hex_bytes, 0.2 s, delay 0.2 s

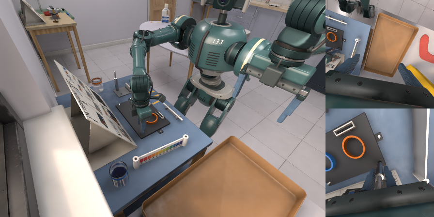R -57 523 472, 1 100 0, 46 0 -89, 25. L 262 253 315, 0 100 0, 68 0 -74, 110. Base. Camera 599, 4 67 74, 100 -7 0

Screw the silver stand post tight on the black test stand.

8048027FF7FB7FFA5EFF7800800800800800800000800800800
